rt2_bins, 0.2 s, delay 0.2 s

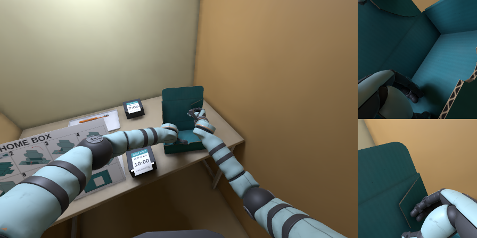R 658 -93 968, 72 56 -42, 61 -79 0, 28, tips 12 18 105, 18 58 105, 4 60 105. L 590 0 814, 2 0 -100, -99 16 -2, 24, tips 10 -22 103, 18 -59 105, 3 -59 104. Base. Head -2 40. Camera 104 -3 1441, 73 -3 -69, -3 -100 0

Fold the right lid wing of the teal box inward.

0 133 130 128 127 127 127 161 128 128 128 128 129 128 128 128 128 128 128 128 128 128 128 176 128 130 128 128 128 128 128 127 128 128 128 128 128 128
